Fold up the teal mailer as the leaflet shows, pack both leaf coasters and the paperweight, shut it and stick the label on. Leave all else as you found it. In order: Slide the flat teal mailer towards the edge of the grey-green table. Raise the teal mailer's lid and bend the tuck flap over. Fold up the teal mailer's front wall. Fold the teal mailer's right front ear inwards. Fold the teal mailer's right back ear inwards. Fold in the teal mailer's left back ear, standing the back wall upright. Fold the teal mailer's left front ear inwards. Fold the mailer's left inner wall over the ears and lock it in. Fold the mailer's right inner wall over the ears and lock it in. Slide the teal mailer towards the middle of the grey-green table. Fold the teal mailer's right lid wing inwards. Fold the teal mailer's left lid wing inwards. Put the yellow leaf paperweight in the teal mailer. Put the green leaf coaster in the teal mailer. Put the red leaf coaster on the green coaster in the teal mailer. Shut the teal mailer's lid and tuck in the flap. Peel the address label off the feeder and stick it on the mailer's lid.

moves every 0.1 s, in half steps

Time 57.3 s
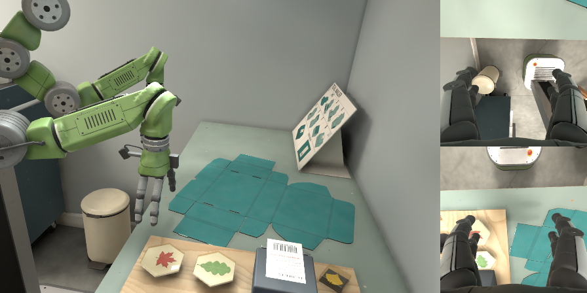C524 R469614421500600500516500599126t518426647i518574647m482574647r482426647e397568399 L450609521500600500484500401126t518574647i518426647m482426647r482574647e385574488

R499498499 L499498499
R499494499 L499492499
R499480499e500482500 L497480500e500482500
R497464500e500466500 L497464500e500466500
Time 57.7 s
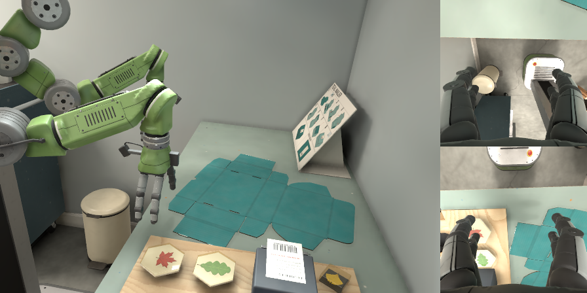C524 R469612420500600500516500599126t518426647i518574647m482574647r482426647e397566399 L450607521500600500484500401126t518574647i518426647m482426647r482574647e386572488

R497450500e500454500 L497450500e500454500
R497446500e500452500 L497446497e501450501
R499450499e500452500 L499450499e500452500
R499462499e500458500 L499462499e500460500
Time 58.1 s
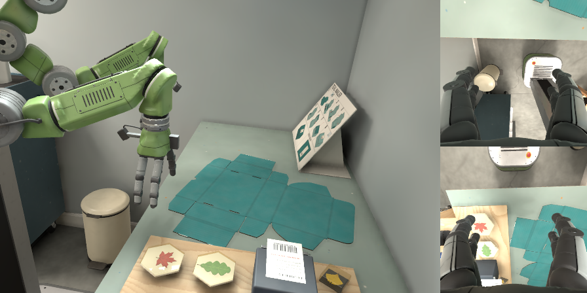C524 R469601421500600500516500599126t518426647i518574647m482574647r482426647e397556399 L450596521500600500484500401126t518574647i518426647m482426647r482574647e386562489

R499480499e499474499 L497480500e500478500
hold
hold
L499498499
hold
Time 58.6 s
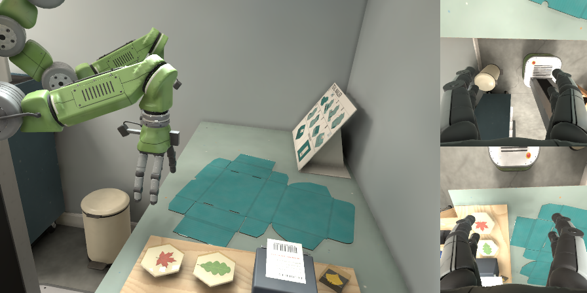C524 R469600421500600500516500599126t518426647i518574647m482574647r482426647e397553399 L450595521500600500484500401126t518574647i518426647m482426647r482574647e386559488

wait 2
L496502504503504500500
L494506511507508504500
L492510518511512506500
L491512525514518509500
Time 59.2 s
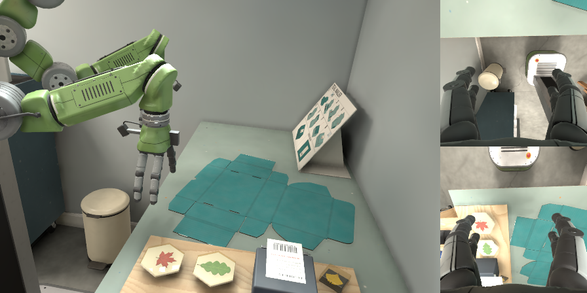C524 R469600421500600500516500599126t518426647i518574647m482574647r482426647e397553399 L449596524497600504479504402126t518574647i518426647m482426647r482574647e386560489

L488516534519522512500
L487518539524528516500
L487518545526534519500
L488514552529540522500
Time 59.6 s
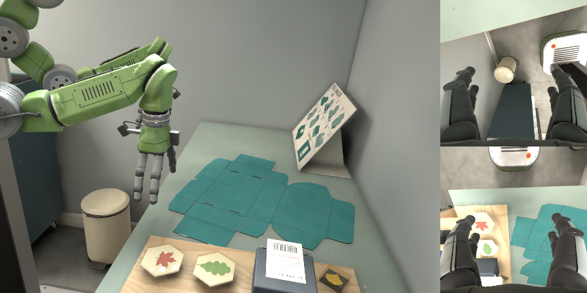C524 R469600421500600500516500599126t518426647i518574647m482574647r482426647e397553399 L447600532489597521459515410126t518574647i518426647m482426647r482574647e386561489

L490512559533544527500
L495508562534550531500e501504499
L503502565537556537500e503502500
L512496565540560540500
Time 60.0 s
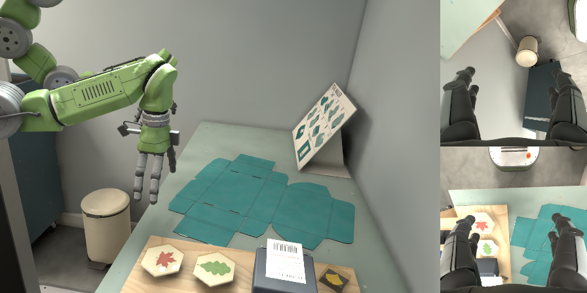C524 R469600421500600500516500599126t518426647i518574647m482574647r482426647e397553399 L446602547481585549427520435126t518574647i518426647m482426647r482574647e387562489

L523490563542566545500
L540482558545570551500
L555476550546574555500
L572472536547578562500
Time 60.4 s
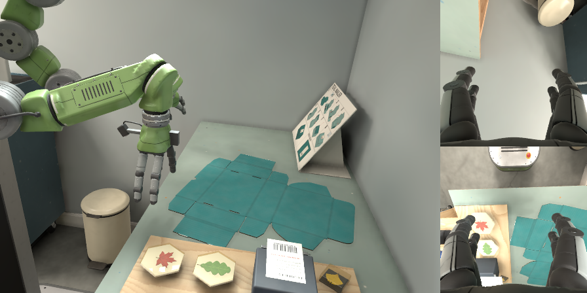C524 R469600421500600500516500599126t518426647i518574647m482574647r482426647e397553399 L453599559484563576403505476126t518574647i518426647m482426647r482574647e389565489

L590474517550582568500
L609478497553586571500
L621484472556588574500
L632496442561590577500
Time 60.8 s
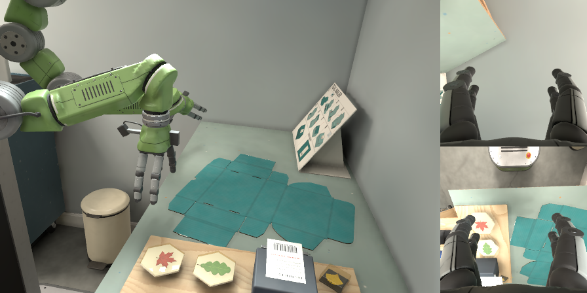C524 R469600421500600500516500599126t518426647i518574647m482574647r482426647e397553399 L477593561518526595420448530126t518574647i518426647m482426647r482574647e390567489

L639512411565592579500
L637532383567592580500
L631550356571594579500
L617564336575596575500
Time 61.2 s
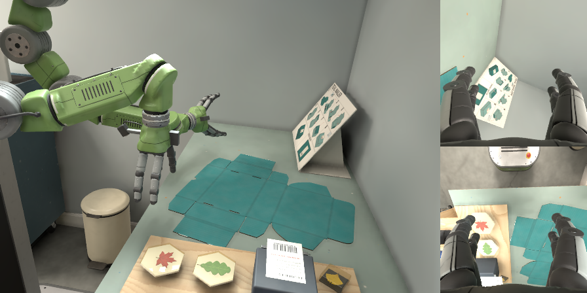C524 R469600421500600500516500599126t518426647i518574647m482574647r482426647e397553399 L508598538566508574485404524126t518574647i518426647m482426647r482574647e393569488

L601572321578598569500
L584572315580598562500
L570566317580596554500
L557554329579592544500
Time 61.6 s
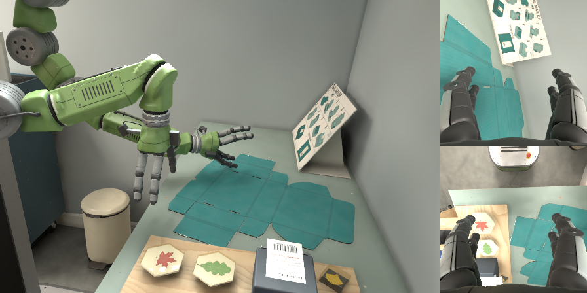C524 R469600421500600500516500599126t518426647i518574647m482574647r482426647e396553399 L528613499595517525526412461126t518574647i518426647m482426647r482574647e398570487

L546542344578590537500
L534532364577588529500e548494496
L525522383574586524500e552488498
L515516401572584518500
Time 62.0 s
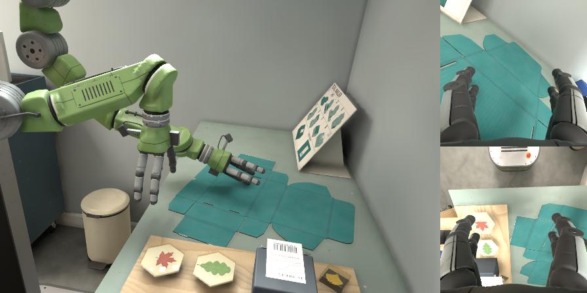C524 R469600420500600500516500599126t518426647i518574647m482574647r482426647e396553399 L536622469591537481500454411126t518574647i518426647m482426647r482574647e408568486

L503516424570582517500
L491518443567580516500
L484516460566578515500
L480514478562576513500
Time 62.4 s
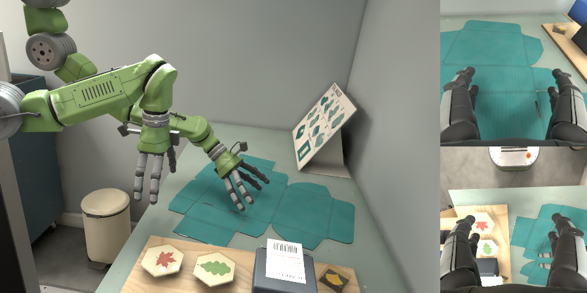C524 R469600420500600500516500599126t518426647i518574647m482574647r482426647e396553399 L535626456571559461457493410126t518574647i518426647m482426647r482574647e418564485

L475512493558572515500
L470508509555570515500
L470502520552566514500
Re503498500 L466500531548564516500e542476499
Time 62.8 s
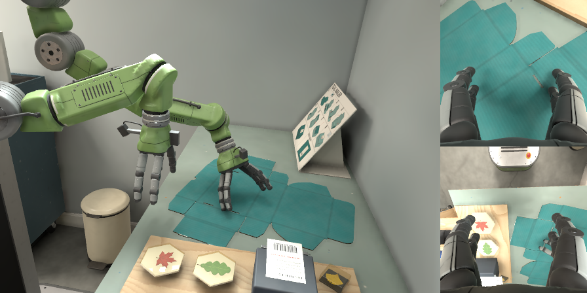C524 R469600420500600500516500599126t518426647i518574647m482574647r482426647e396553399 L529629456541583462415520451126t518574647i518426647m482426647r482575646e428558485

L465500538545560516500e540476499
L470492544542556516500e537476498
L474484546536552515500r500498501e535474497
L477478546532548517500
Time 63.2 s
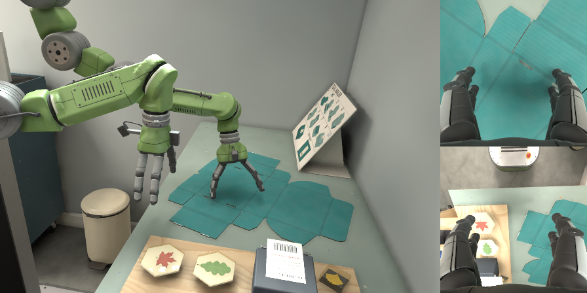C524 R469600420500600500516500599126t518426647i518574647m482574647r482426647e396553399 L522629465518595476402517495126t518574647i518426647m482426647r482574646e434554484

L480474546531542515500
L482474542526536514500
L483474538522532515500
L488476534518526513500
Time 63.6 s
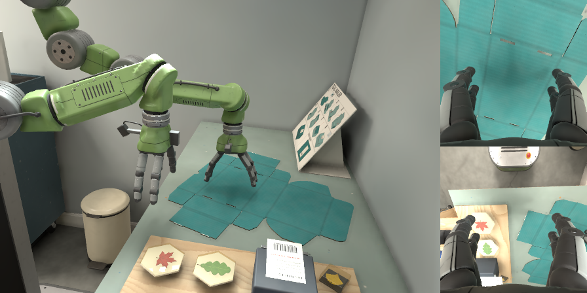C524 R469600421500600500516500599126t518426647i518574647m482574647r482426647e396553399 L518624474503600491403505525126t518574647i518426647m482426647r482574647e439549484

L489478529515522510500
L489482524512516507500
L492486515508512506500
L494490508506508503500
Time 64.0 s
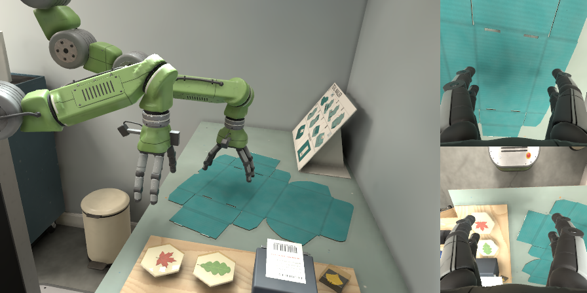C524 R469600421500600500516500599126t518426647i518574647m482574647r482426647e396553399 L516621480497600500407498536126t518574647i518426647m482426647r482574647e441546484

hold
L497498500501500501500
hold
hold
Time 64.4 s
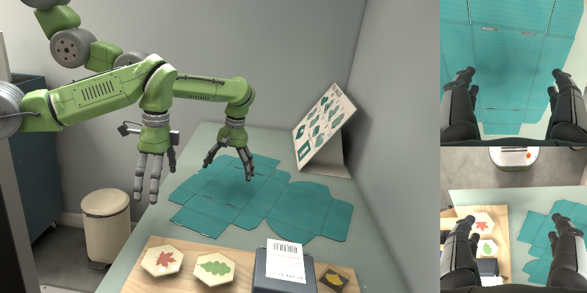C524 R469600420500600500516500599126t518426647i518574647m482574647r482426647e396553399 L516620480496600501408495538126t518574647i518426647m482426647r482574647e442545484

hold
hold
L496496498
L494496500
hold
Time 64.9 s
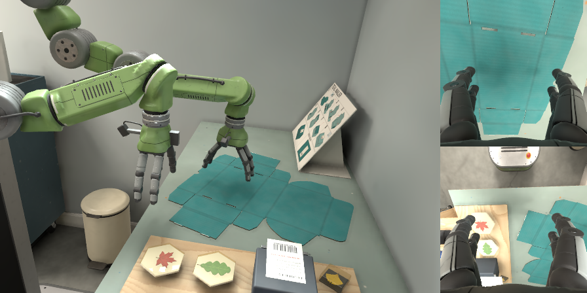C524 R469600421500600500516500599126t518426647i518574647m482574647r482426647e396553399 L515620480496600501408495538126t518574647i518426647m482426647r482574647e441546484

L496498498
hold
hold
B501501500
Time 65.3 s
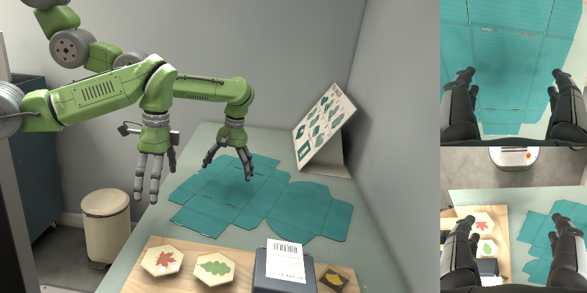C524 R469600421500600500516500599126t518426647i518574647m482574647r482426647e396553399 L515620480496600501408495538126t518574647i518426647m482426647r482574647e441546484

B503508500
B508518500
B514530500
B519540500
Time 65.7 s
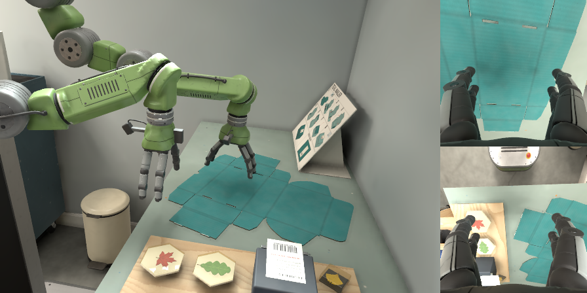C524 R471600423500600501516499599126t518426647i518574647m482574647r482426647e401553405 L517619483496600502408495538126t518574647i518426647m482426647r482574647e446546490

B522549500
B524554500
B525557500
B526557500
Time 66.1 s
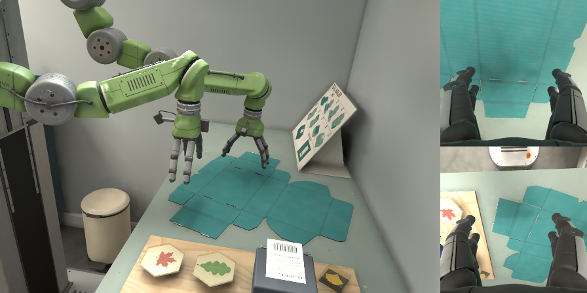C524 R487600447500600500516500599126t518426647i518574647m482574647r482426647e414553425 L533620507495600501408495538126t518574647i518426647m482426647r482574647e459546510

L494494497 B525555500
B522550500
B519543500
B515533500
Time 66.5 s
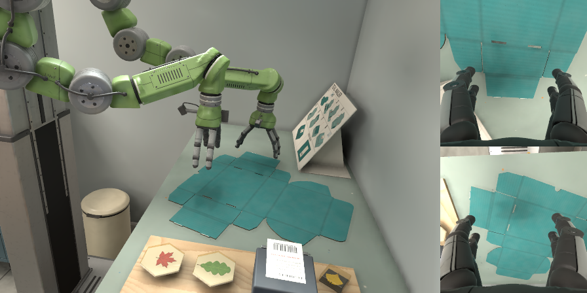C524 R499600467500600500516500599126t518426647i518574647m482574647r482426647e426553444 L546620527495600501408495538126t518574647i518426647m482426647r482574647e471546530

B510522500
B505511500
hold
hold
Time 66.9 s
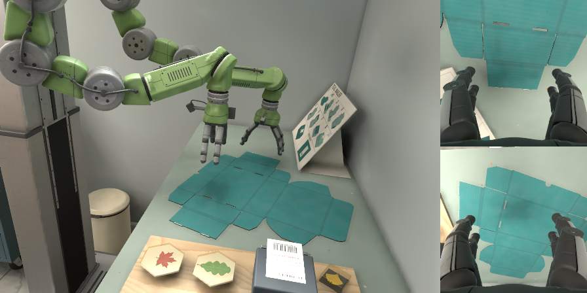C524 R503600472500600500516500599126t518426647i518574647m482574647r482426647e430553450 L549620532495600501408495538126t518574647i518426647m482426647r482574647e475546535

hold
hold
hold
hold
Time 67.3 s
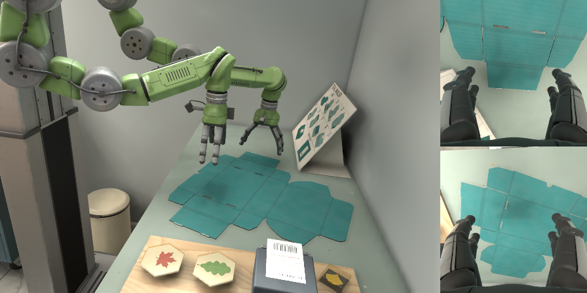C524 R503600471500600500516500599126t518426647i518574647m482574647r482426647e430553450 L549620531496600502408495538126t518574647i518426647m482426647r482574647e475546535

hold
hold
hold
R496504481500516500500
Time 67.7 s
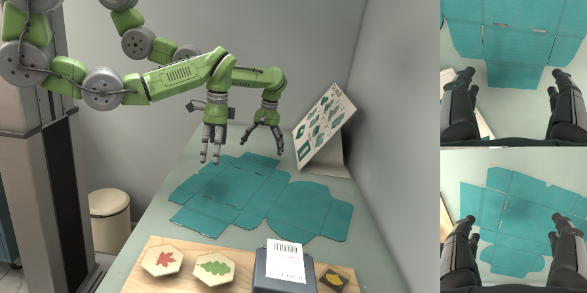C524 R503600472500600500516500599126t518426647i518574647m482574647r482426647e430553450 L549620532495600501408495538126t518574647i518426647m482426647r482574647e475546535

R498510469500530500500
R498514463500538500500
R498514463499538501500
R497514462499538501500
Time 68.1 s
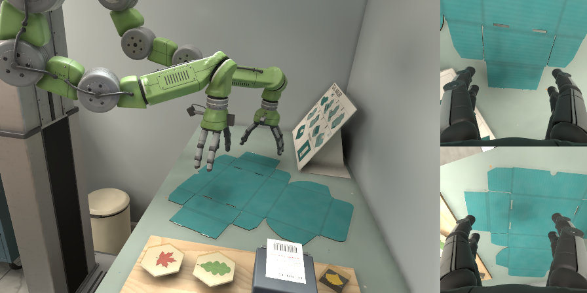C524 R503603465499600500539501592126t518426647i518574647m482574647r482426647e429553447 L549620532495600501408495538126t518574647i518426647m482426647r482574647e475546535

R497514462500538500500
R497512462500538500500
R499512460500538500500
R497512462499538501500
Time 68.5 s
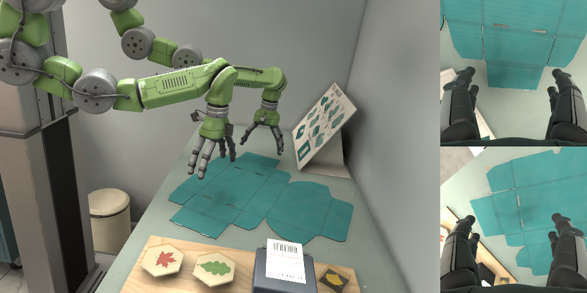C524 R503606457499600500563501578126t518426647i518574647m482574647r482426647e428553445 L549620531496600501408495538126t518574647i518426647m482426647r482574647e475546535

R498514463499538501500
R498512463499538501500
R498512463500538500500
R497512462499536499500
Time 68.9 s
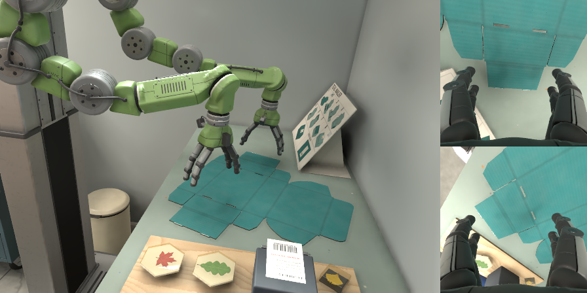C524 R503608449498600500582502557126t518426647i518574647m482574647r482426647e427553443 L549620532496600501408495538126t518574647i518426647m482426647r482574647e475546535

R497514462497536500500
R498514463499538501500
R498514463500538500500
R498512463500538500500
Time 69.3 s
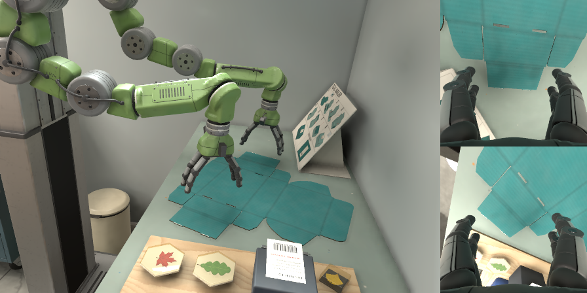C524 R503612441497600500595503533126t518426647i518574647m482574647r482426647e427553441 L549620531496600501408495538126t518574647i518426647m482426647r482574647e475546535

R497512462499538501500
R497512462499538501500
R498512463499536499500
R497514462499536499500e505508490
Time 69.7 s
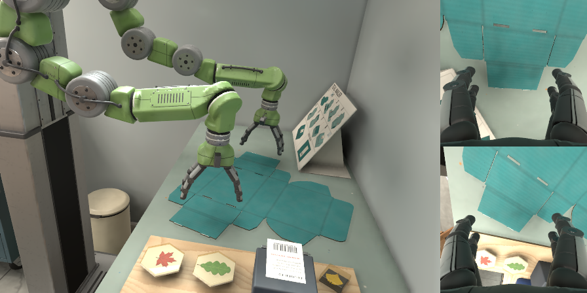C524 R503615433496600501600504505126t518426647i518574647m482574647r482426647e428553439 L549620531496600501408495538126t518574647i518426647m482426647r482574647e475546535

R498512463500538500500e506506489
R498512463499538501500e509502489
R498512463499538501500e507500490
R497514465500538500500
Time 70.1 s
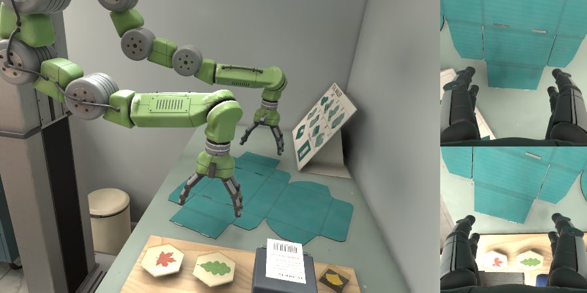C524 R503617426496600501598504481126t518426647i518574647m482574647r482426647e429554437 L549620531496600501408495538126t518574647i518426647m482426647r482574647e475546535

R497512465499536499500
R498506477497522500500
R497502491
hold
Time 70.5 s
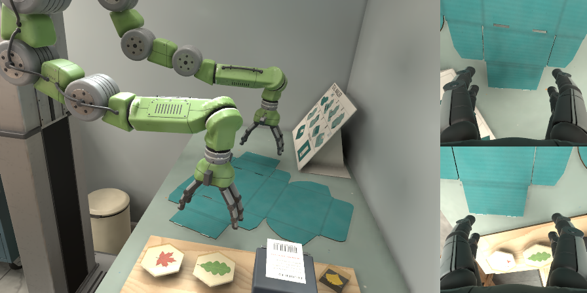C524 R503619420496600501592504461126t518426647i518574647m482574647r482426647e429554435 L549620531496600501408495538126t518574647i518426647m482426647r482574647e475546535

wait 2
R499498501
hold
R497496503
hold
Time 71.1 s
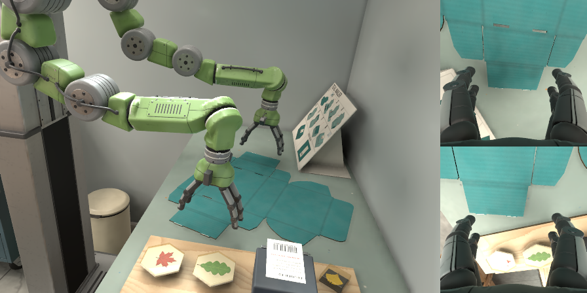C524 R503619421496600501592504462126t518426647i518574647m482574647r482426647e429554435 L549620531496600501408495538126t518574647i518426647m482426647r482574647e475546535

hold
hold
R489530524500506500500 L511530515500506500500
R482558545500512500500 L525558526501512499500
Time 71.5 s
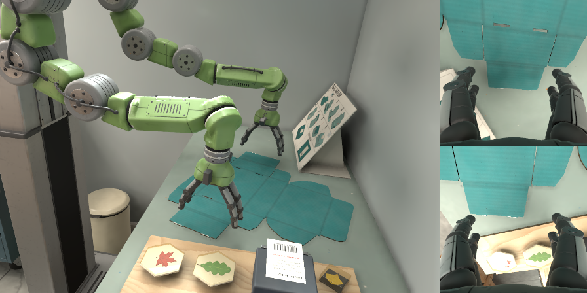C524 R502621422496600501592504460126t518426647i518574647m482574647r482426647e428555436 L550622532495600502408495540126t518574647i518426647m482426647r482574647e476546535

R480566549500512500500 L526564528501512499500
R486554538501510499500 L520550522500510497500
R488542522 L509536513e530478505
R493528507 L500522503
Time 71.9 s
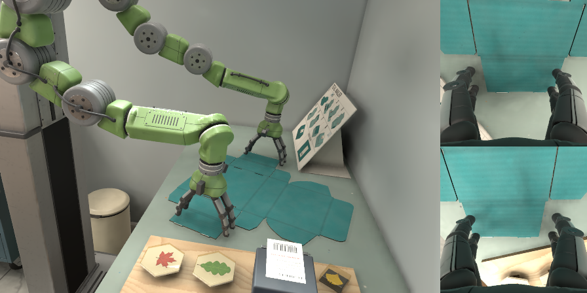C524 R499633431496600502589504454126t518426647i518574647m482574647r482426647e425559438 L555634537496600502411495546126t518574647i518426647m482426647r482574647e484543537

R497512500 L496510498
hold
hold
hold
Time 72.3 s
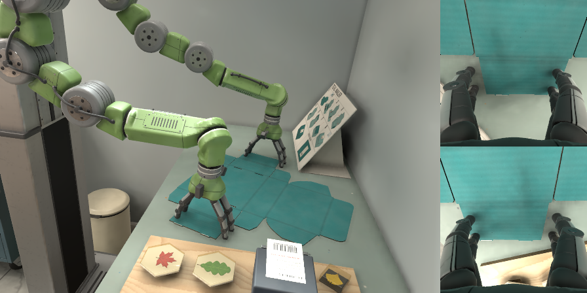C524 R499635431496600502589504454126t518426647i518574647m482574647r482426647e425559438 L555635537497600502411496546126t518574647i518426646m482426646r482574647e485543537

hold
hold
hold
R499500499
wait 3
R497502500 L497502500
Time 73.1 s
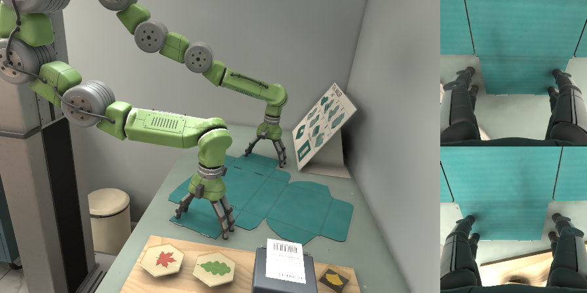C524 R499635430497600502589504454126t518426647i518574647m482574647r482426647e425559438 L555635537497600502411496546126t518574647i518426647m482426647r482574647e485543537

R497504500 L497504500
R497504500
L494504500
hold
hold
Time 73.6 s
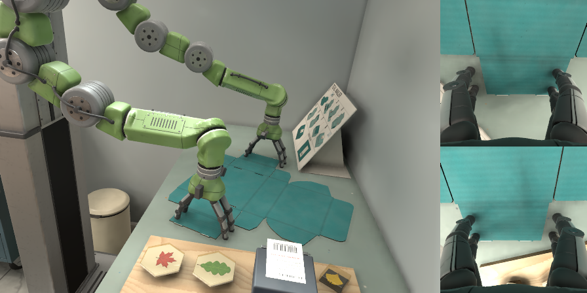C524 R499635431497600502589503454126t518426647i518574646m482574646r482426647e425559438 L555635537498600502411497546126t518574647i518426647m482426647r482574647e485543537

R490500501500496503500 L476500506500498503500
R487496501500492503500 L454498513500494503500
R493496493501482501500 L433498516503486503500
R506498483500472500500i500498501m500498501 L419498516501478501500i500502501m500502501
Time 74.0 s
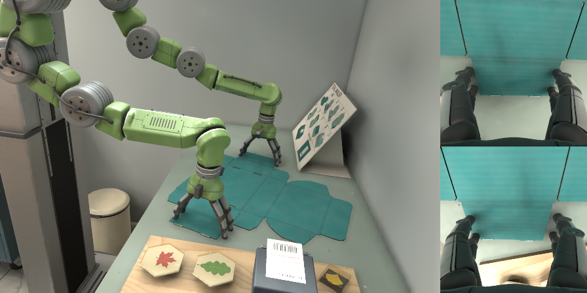C524 R498635430496600501591504458126t518426647i518575646m482575646r482426647e424559438 L550635538497600501410497544126t518574647i518424646m482425646r482574647e475549538

R515498478500466500500 L410498515501476501500
R516498476500466500500 L412500514500476503500i500503501
R505500482500474500500 L413500513500474503500
R492500488500484500500 L416500513500476503500
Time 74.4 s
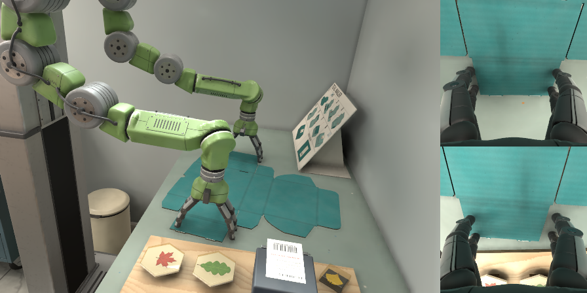C524 R501635426496600501598504482126t518426647i518573647m482573647r482426647e428560437 L530635542497600501403497525126t518574647i518426646m482426647r482574647e456555539

Rm500501500 L425500513500482503500i500502501
R492500500500498500500i500500499 L439500511500488503500
L463500507
Rm500499500 L486500502501498501500
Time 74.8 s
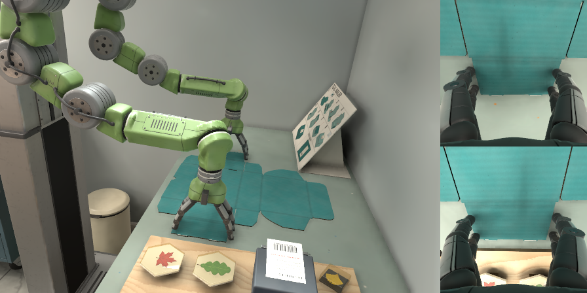C524 R499635425496600501599504485126t518426647i518574646m482575647r482426647e426560437 L518635544497600500401497516126t518574647i518426647m482426647r482574647e444557540

hold
Ri500500501
Rm500499500 B499500500
B491500500
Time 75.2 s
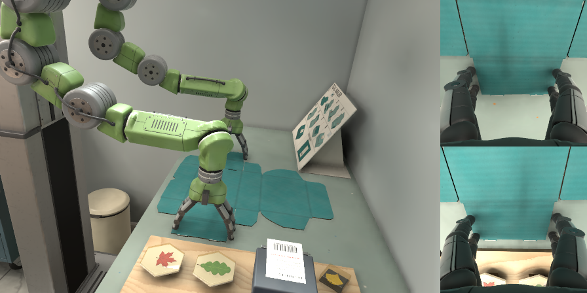C524 R499635425496600501599504485126t518426647i518574647m482574647r482426647e426560437 L518635544496600501401496516126t518574647i518427647m482426647r482574647e444557540

Lm500499500 B477500501
B462500501
Li500503501m500502500 B450500501
Rm500497501 Li500504502 B444500501
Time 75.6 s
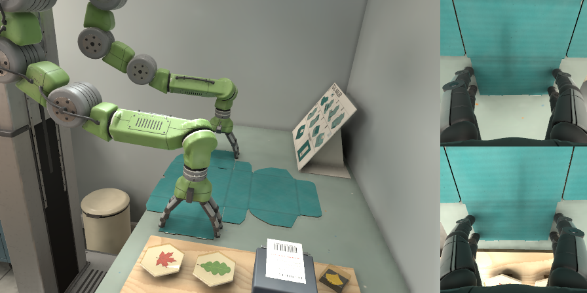C524 R487635427496600501599504485126t518426647i518576646m482575646r482426647e412560439 L505635546496600501401496515126t518574647i518424646m482424646r482574647e429557542

Ri500496501m500497501 Li500504502m500503501 B444500501
Rm500499501 B451500501
Li500503501 B463500501
Ri500501500 B480500501
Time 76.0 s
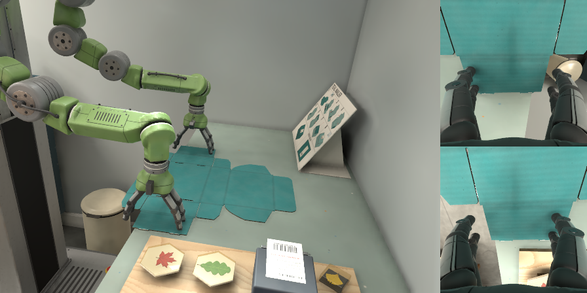C524 R464634431497600501599503485126t518426647i518573647m482574647r482426647e393560442 L482634550497600501401497515126t518574647i518427647m482426647r482574647e410557545

Li500502500
hold
Li500500499m500499500
hold
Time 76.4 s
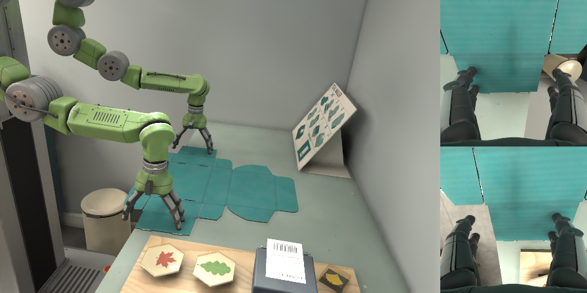C524 R465635431497600501599503485126t518426647i518574647m482574647r482426647e391560443 L483635550497600501401497515126t518574647i518428647m482426647r482574647e408557546

Rm500501499 Li500499500
Li500498500
Lm500501500
hold
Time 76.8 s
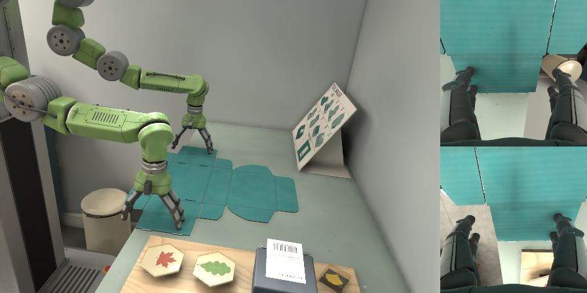C524 R464635431497600501599503485126t518426647i518576646m482576646r482426647e391560443 L482635550497600501401497515126t518574647i518426646m482424646r482574647e408557546

Ri500498501m500498501 Lm500503501
Ri500497501m500498501
R500492500500500500500m500497501 L499496501497500500500t500497500i500503500m500505501r500497500
R510456499 L500482500487500501500t500495500i500505500m500510501r500492500
